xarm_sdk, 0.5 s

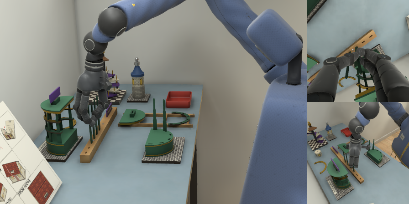R 670 192 918, 13 6 -99, 28 96 9, 0, tips 0 -9 176, 15 5 176, -15 7 178. Base. Camera -379 1403 1543, 52 -79 -34, -84 -54 -4
arm.set_servo_cartesian([670.1, 192.4, 917.5, 174.8, 6.0, 163.2])
arm.set_gripper_position(0)
arm.move_thumb(0.0, -8.7, 175.6)
arm.move_index(15.2, 5.1, 176.5)
arm.move_middle(-15.2, 7.5, 177.9)
base.move(0.0, 0.0, 0.0)

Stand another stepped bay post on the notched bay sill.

arm.set_servo_cartesian([634.7, 173.0, 989.8, 174.6, 6.0, 165.9])
arm.move_thumb(0.0, 6.8, 167.6)
arm.move_index(15.2, -5.4, 171.5)
arm.move_middle(-15.2, -7.0, 170.9)
